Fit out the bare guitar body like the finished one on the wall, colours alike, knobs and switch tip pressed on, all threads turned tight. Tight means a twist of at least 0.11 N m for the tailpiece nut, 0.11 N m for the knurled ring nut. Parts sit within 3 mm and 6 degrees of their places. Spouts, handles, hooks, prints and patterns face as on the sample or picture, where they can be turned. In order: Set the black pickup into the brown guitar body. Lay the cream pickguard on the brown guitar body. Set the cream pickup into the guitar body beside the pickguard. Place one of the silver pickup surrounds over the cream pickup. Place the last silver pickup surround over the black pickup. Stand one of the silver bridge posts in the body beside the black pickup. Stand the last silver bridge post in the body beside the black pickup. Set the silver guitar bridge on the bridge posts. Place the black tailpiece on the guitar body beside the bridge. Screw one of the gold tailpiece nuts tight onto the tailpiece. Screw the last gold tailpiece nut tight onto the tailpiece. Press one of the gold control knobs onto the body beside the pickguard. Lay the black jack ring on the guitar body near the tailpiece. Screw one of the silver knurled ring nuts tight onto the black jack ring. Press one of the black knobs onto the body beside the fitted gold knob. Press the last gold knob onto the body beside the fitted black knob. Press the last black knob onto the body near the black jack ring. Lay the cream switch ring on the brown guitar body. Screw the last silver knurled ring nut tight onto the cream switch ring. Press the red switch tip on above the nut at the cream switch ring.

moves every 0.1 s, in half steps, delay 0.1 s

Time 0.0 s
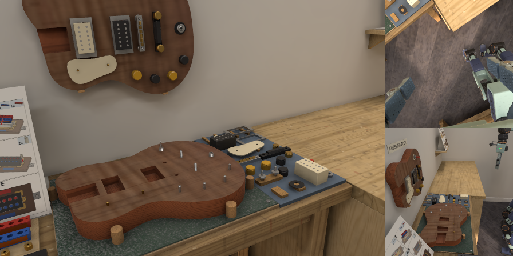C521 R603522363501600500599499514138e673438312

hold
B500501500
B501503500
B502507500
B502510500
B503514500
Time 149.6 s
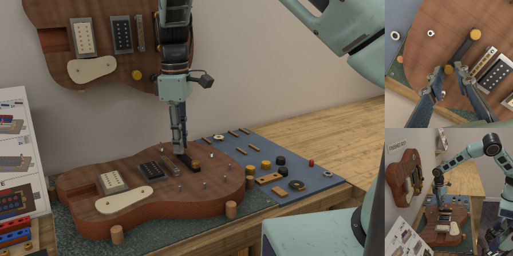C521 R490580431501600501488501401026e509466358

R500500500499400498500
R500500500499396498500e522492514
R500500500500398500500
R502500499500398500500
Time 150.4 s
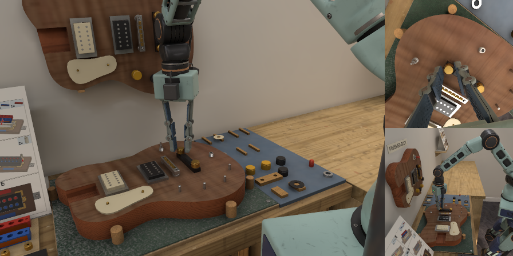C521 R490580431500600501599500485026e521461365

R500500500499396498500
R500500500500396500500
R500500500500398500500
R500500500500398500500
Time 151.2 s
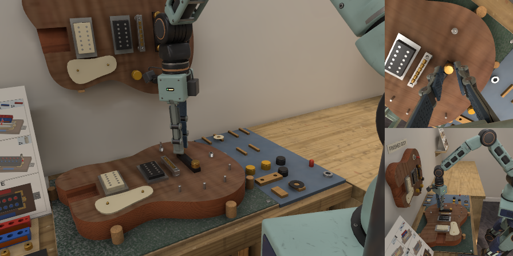C521 R490580431500600500517500599026e532460372

R501500502500398500500
R500500500502400499500
R500502500502396499500
R500500500499396498500
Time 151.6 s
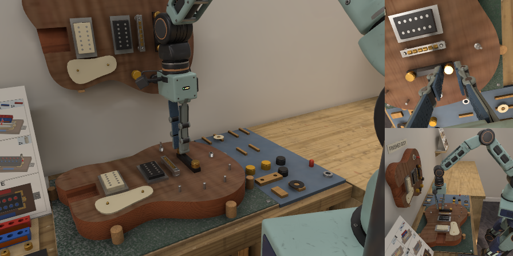C521 R490580432500600501443500582026e537461376

R501500502499398498500
R500500500500398500500
R500500500500420500500
R500500500500462500500
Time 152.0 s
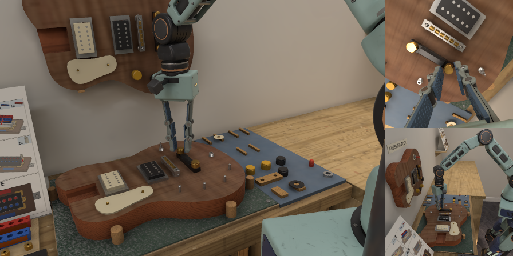C521 R490580432501600500402501517026e543462380

hold
hold
R500500500500502500484
hold
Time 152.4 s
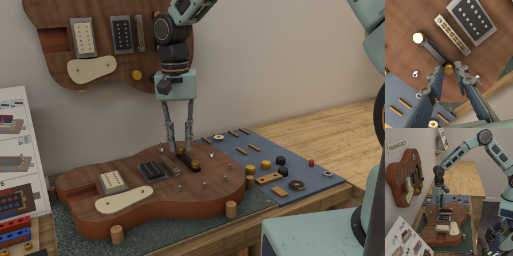C521 R490580432501600500400501500026e544463381

hold
hold
hold
hold
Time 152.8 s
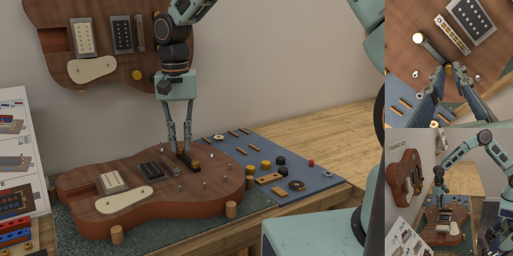C521 R490581432501600500400501501019e544463381

R500500500500524500500
R500500500500564500500
R500500500500592500500
R500500500501600502500e471492479
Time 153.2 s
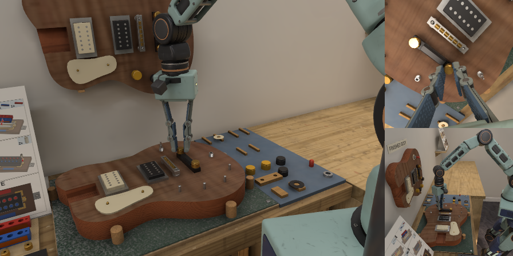C521 R490581432501600500403501523018e542462380

R500500500501604502500
R500500500500602500500
R500500500500602500500
R500500500500604500500
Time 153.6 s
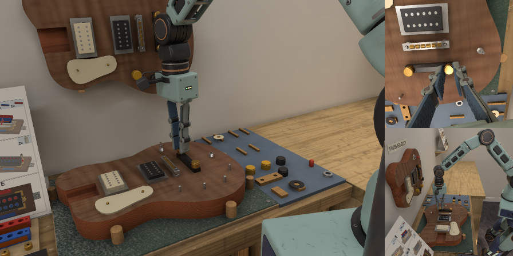C521 R490581432501600500446500584018e537461376

R500500500500602500500
R500500500500600500500
R500500500500600500500
R500500500500604500500
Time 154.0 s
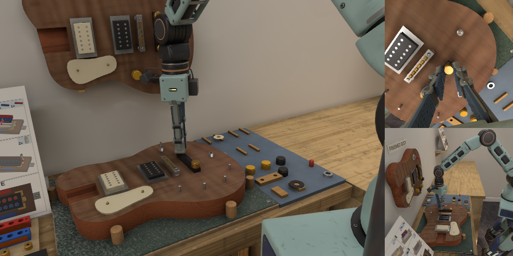C521 R490581432500600500521500598018e532460372

R500500500500602500500
R500500500500602500500
R500500500500602500500
R500500500500602500500e469504480
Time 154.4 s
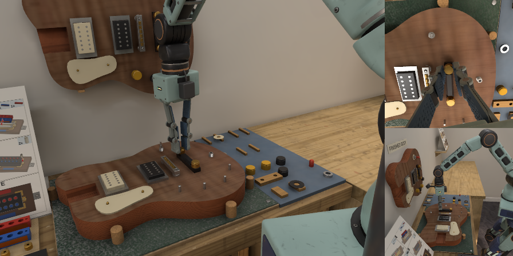C521 R490581432501600500584499555018e526461369

R500500500501602502500
R500500500501602502500
R500500500500602500500
R500500500500602500500
